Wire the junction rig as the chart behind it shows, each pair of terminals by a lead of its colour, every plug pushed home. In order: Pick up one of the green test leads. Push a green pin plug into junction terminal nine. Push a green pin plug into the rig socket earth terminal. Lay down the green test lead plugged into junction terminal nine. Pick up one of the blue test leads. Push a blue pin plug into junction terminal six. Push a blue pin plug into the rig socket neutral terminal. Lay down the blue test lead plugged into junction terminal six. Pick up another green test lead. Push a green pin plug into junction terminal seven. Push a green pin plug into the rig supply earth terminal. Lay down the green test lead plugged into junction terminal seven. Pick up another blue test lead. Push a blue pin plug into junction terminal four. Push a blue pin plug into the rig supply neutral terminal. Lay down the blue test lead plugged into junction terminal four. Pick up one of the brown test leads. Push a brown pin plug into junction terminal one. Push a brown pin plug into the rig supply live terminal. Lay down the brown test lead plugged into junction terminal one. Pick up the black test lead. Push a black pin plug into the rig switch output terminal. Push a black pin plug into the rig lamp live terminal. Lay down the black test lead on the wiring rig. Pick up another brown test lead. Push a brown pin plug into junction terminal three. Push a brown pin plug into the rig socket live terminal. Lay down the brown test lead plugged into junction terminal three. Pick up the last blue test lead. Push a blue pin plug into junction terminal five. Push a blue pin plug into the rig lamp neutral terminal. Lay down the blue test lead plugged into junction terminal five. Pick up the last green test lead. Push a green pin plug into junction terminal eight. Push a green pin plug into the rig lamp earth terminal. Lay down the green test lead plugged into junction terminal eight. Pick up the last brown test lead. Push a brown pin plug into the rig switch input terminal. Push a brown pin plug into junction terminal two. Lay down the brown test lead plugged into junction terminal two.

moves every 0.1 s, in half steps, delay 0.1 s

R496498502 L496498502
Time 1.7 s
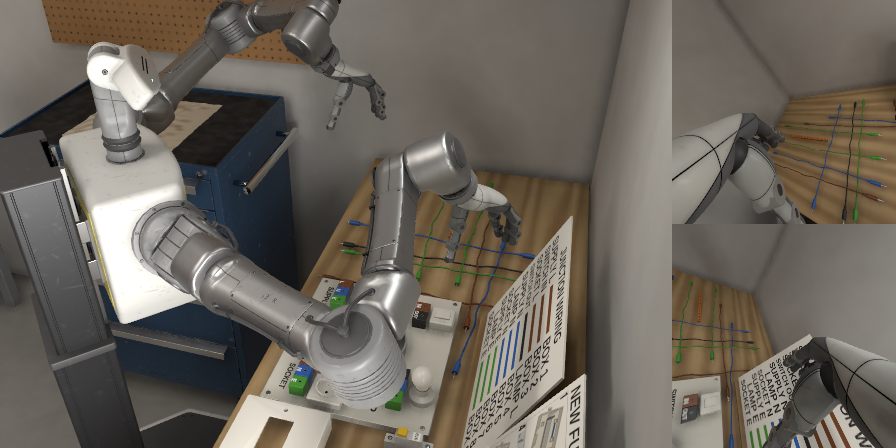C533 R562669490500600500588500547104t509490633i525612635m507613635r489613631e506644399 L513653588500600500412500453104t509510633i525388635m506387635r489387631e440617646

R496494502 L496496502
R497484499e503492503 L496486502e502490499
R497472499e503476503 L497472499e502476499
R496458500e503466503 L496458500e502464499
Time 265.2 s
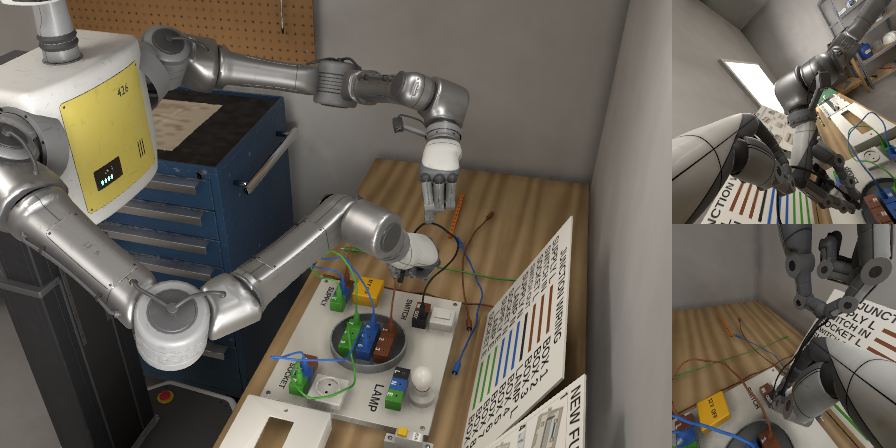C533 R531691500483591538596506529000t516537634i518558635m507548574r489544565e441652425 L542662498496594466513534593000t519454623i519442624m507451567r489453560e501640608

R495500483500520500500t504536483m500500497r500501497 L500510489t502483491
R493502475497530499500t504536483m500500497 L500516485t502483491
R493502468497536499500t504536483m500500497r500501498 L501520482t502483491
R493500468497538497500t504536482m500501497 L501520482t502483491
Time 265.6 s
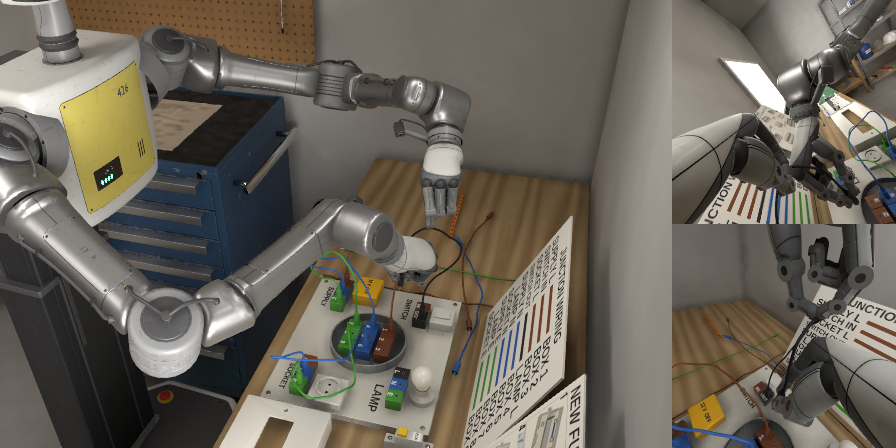C533 R531692496490591540599506512000t516537634i518558635m507548570r489545561e437656422 L543665496495594466513534593000t519454623i519442624m507451567r489453560e501641606

R493502468497536499500t504536482r500501499 L502520484t502483491
R494502470497536499500t504536483 L502520484t502483491
R494502470497536499500t504536483 L503520481t502483491
R494502470497536499500t504536483e488518503 L503520481t502483491
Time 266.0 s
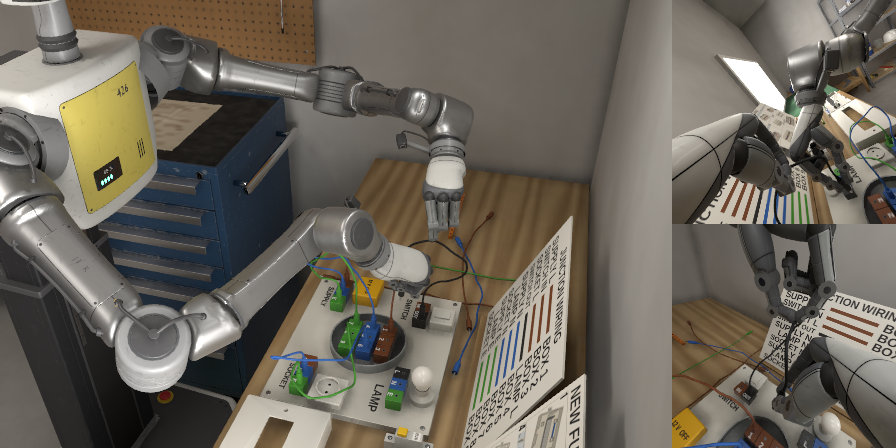C533 R531692489501592539599505486000t516537634i518558635m507549568r489546560e432662422 L544669492495594466513534593000t519454623i519442624m507451567r489453560e501644602

R494502470497538499500t504536482e492516506 L501518482t502483491
R494502470496538500500t504536482 L501520482t502483491
R492502471496536500500t504536483 L502520484t502483491
R495502472497536499500t504536483 L504520483t502483491
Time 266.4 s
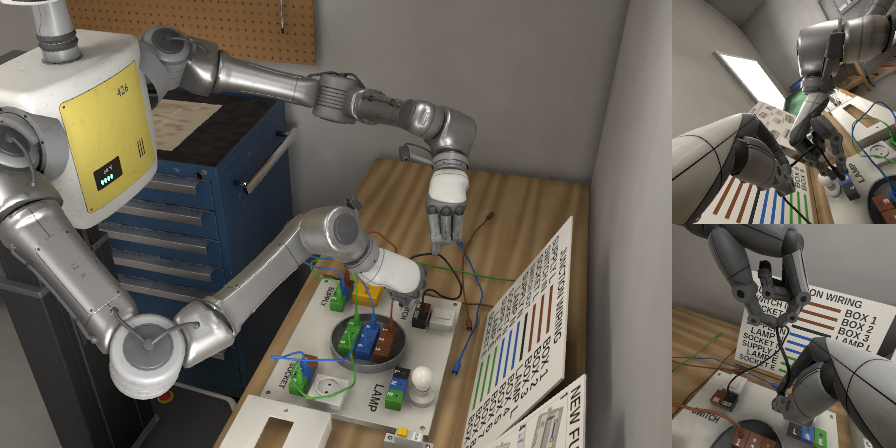C533 R530693483512593536591504460000t516537633i518558635m507549568r489546560e430665423 L545674489495594466513534593000t519454623i519442624m507451567r489453560e501645598

R495504472497536499500t504536483 L502520484t502483491
R495504472496536500500t504536482 L502522484t502483491
R493506475496536500500t504536482 L502524484t502483491
R494510476496538500500t504536483e507512521 L503526486t502483491
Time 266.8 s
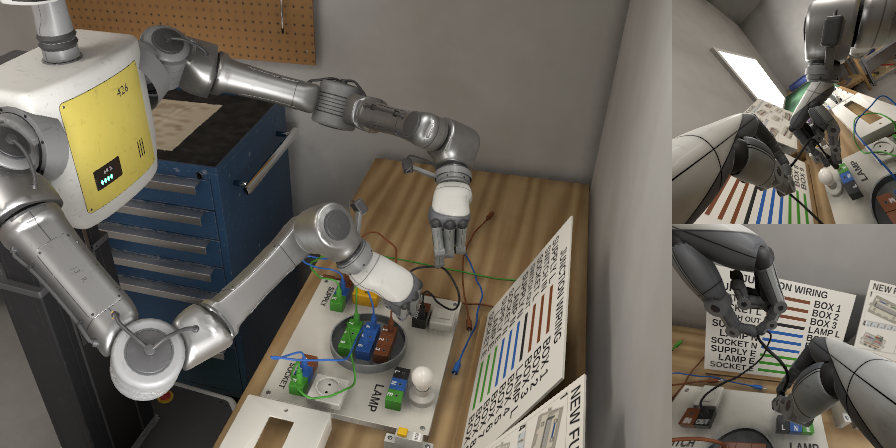C533 R530694477521593530578502437000t516537633i518558635m507549568r489546560e430669426 L546679485495594466513534593000t519454623i519442624m507451567r489453560e501648594

R495514478496538500500t504536483 L502530490t502483491
R497518482496536500500t504536483 L501536493t502483491
R496524486497536499500t504536482 L502538495t502483491
R495532489497536499500t504536482 L501536493t502483491
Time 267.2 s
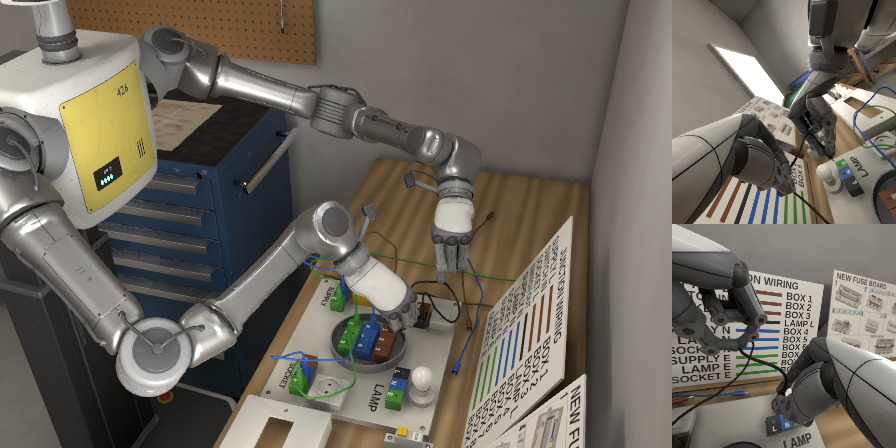C533 R530698472529593521559500419000t516537633i518558635m507549568r489546560e430673431 L547686483495594466513534593000t519454623i519442624m507451567r489453560e500651590

R495540493496538500500t504536483 L497538493t502483491
R497546499496538500500t504536483e514518548 L497546497t502483491
R497546503496534500500t504536483e514514548 L497548499t502483491e495514483
R497544503497530499500t504536482e511514545 L497544499t502483491
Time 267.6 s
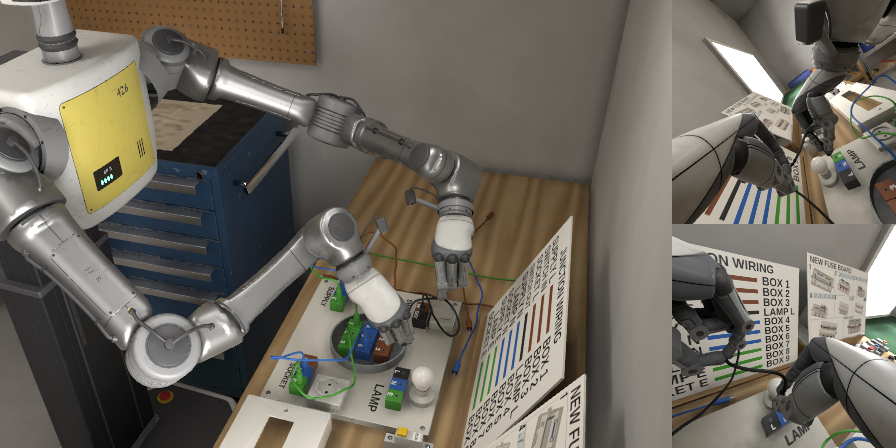C533 R530706470533594511535498406000t516537633i518558635m507549568r489546560e432677440 L548695482495594466513534593000t519454623i519442624m507451567r489453560e498655588

R496536502497526499500t504536482 L497532499t502483491
R497522499497518499500t504536482 L496522502t502483491
R498510501t504536483 L496510502t502483491
R498504501500502500500t504536483 Lt502483491
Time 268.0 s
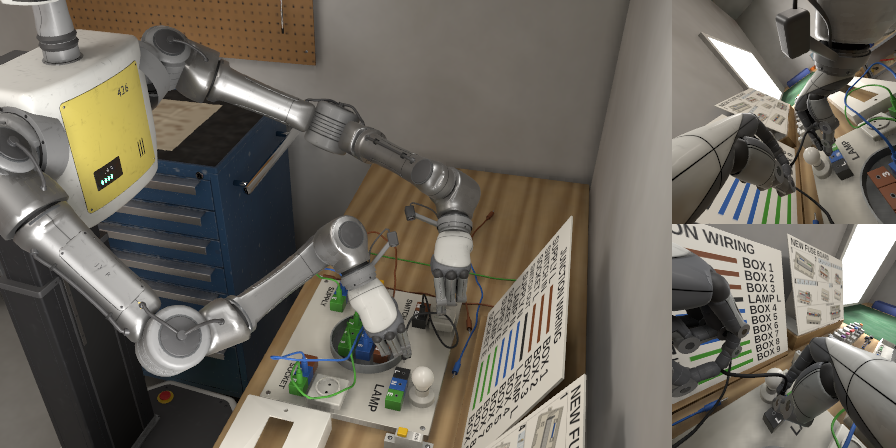C533 R530713470535594504519497402000t516537633i518558635m507549568r489546560e433679446 L548702482495594466513534593000t519454623i519442624m507451567r489453560e497657587

Rt504536482 Lt502483491
Rt504536482 Lt502483491
Rt504536482 L497498499t502483491
R497502499t504536483 Lt502483491
R497510499t504536483 Lt502483491
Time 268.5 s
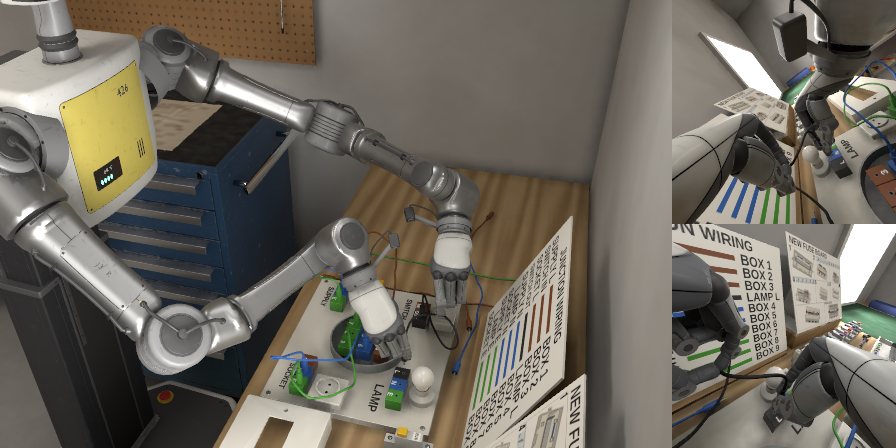C533 R530714470535594504519497402000t516537633i518558635m507549568r489546560e433679447 L548702482496594466513534593000t519454623i519442624m507451567r489453560e497657587

R496516500t504536482 Lt502483491
R496518500t504536482 Lt502483491
R497518499t504536482 Lt502483491
R497516499t504536482 Lt502483491
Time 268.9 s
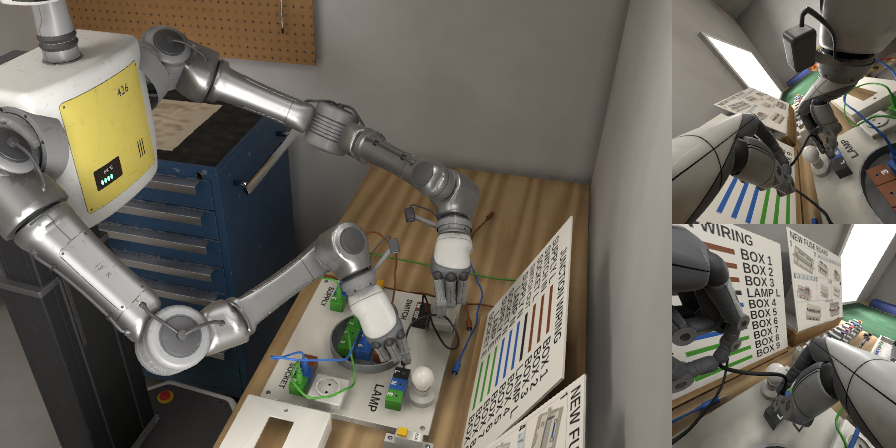C533 R529717470535594504519497402000t516537633i518558635m507549568r489546560e432681447 L548702482496594466513534593000t519454623i519442624m507451567r489453560e497657587

R497512499t504536482 Lt502483491
R497510499t504536483 Lt502483491
R497506499t504536482i508464478 Lt502483491
Rt504536482 Lt502483491
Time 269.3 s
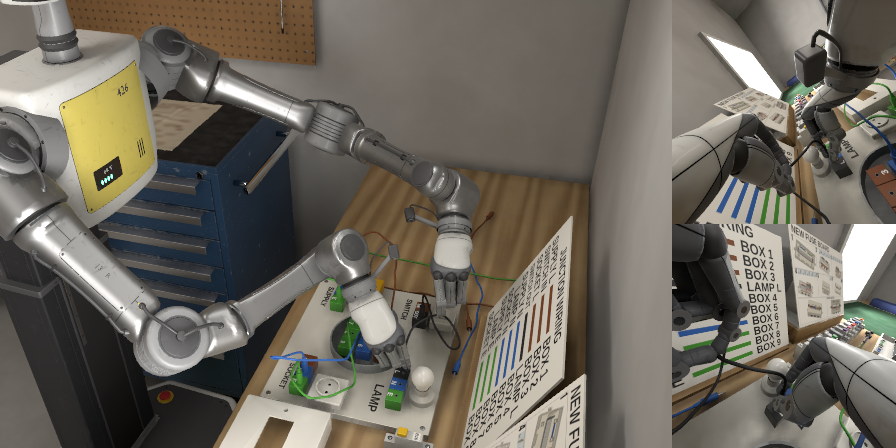C533 R529720470535594504519497402000t516537633i518558635m507549568r489546560e431681448 L548702482496594466513534593000t519454623i519442624m507451567r489453560e497657587

Rt504536483 Lt502483491
Rt504536483 Lt502483491
Rt504536483 Lt502483491
R498504501t504538481i508462476 Lt502483491
R496508502t504539480i508461475 Lt502483491
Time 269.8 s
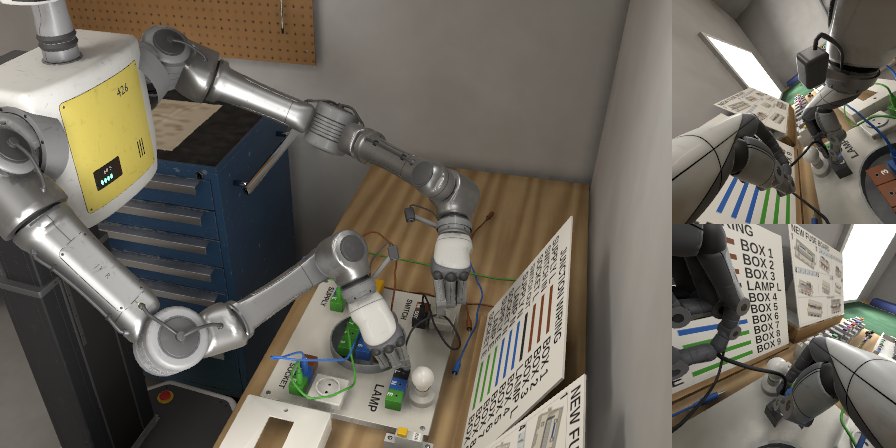C533 R529720470535594504519497402000t516537633i518558635m507549568r489546560e431682448 L548702482496594466513534593000t519454623i519442624m507451567r489453560e497657587

R494514502t504539480 Lt502483491
R494518502t504539480i508461475 Lt502483491
R496520502t504539480e503498503 Lt502483491
R496522502t504538480 Lt502483491
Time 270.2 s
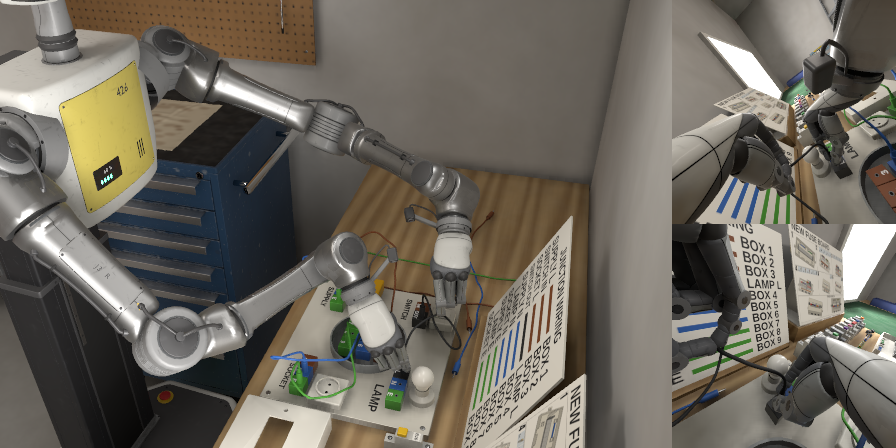C533 R529722470535593504519496402000t517538633i518558635m507549567r489546560e431682448 L548702482496594466513534593000t519454623i519442624m507451567r489453560e497657587

R494520502t504538480 Lt502483491
Rt505538480 Lt502483491
Rt505538481 Lt502483491
Rt504537481 Lt502483491
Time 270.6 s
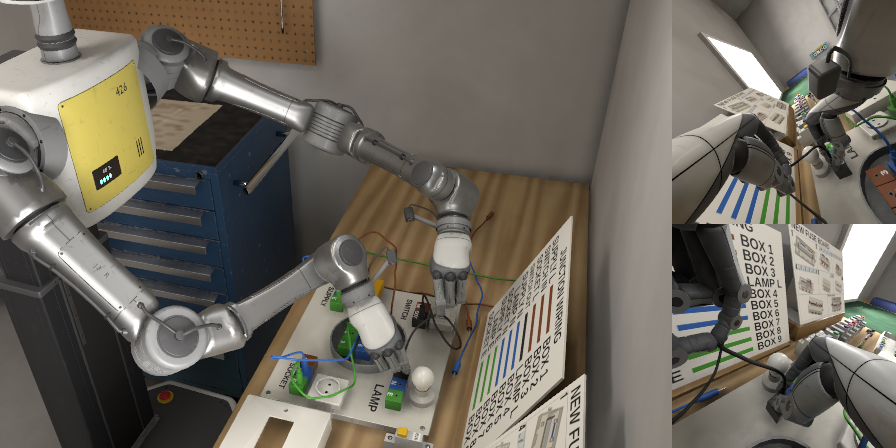C533 R529723471536593503519496402000t517539633i518559636m507549567r489546560e431682448 L547702482496594466513534593000t519454623i519442624m507451567r489453560e497657586

Rt504537481 Lt502483491
R496512500t504531486i507465481 Lt502483491
R497506499t502523491i505472487m500500499r499501499 Lt502483491
R497500499t501516495i503480492 Lt502483491
R497496499t501511497i503485494 Lt502483491
